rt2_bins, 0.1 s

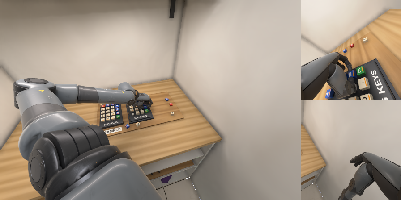R 447 -56 410, 0 1 -100, 100 -1 0, 96, tips 17 -13 122, 29 106 123, 6 107 125, -18 107 121. L 440 514 38, 6 3 -100, -99 14 -6, 7, tips 17 -29 107, 25 -61 109, 6 -45 64, -14 -43 56. Base. Head 50 42. Camera 102 62 608, 48 57 -66, 76 -65 0

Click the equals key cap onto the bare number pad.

0 128 128 128 128 128 128 0 128 128 128 128 128 128 128 128 128 128 128 128 128 128 128 128 128 128 255 128 127 127 128 129 128 128 128 128 128 128 128 128 128 128 128 128
